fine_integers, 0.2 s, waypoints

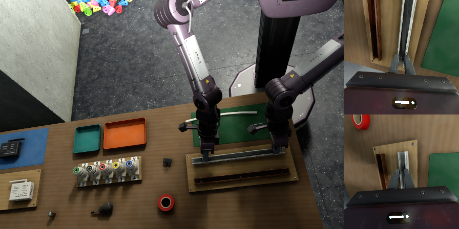R 590 -370 848, 42 -14 -90, -91 -9 -41, 13. L 565 -109 843, 26 3 -97, -96 -12 -26, 13. Camera 935 -278 1909, -44 -19 -88, -3 98 -19
59002,-36997,84784,-21061,19774,-6147,1324,56474,-10851,84337,-22057,19410,-2614,1343

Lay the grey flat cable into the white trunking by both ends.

56461,-36128,93169,-20988,19890,-6014,5024,54836,-10934,93059,-22042,19440,-2620,5043
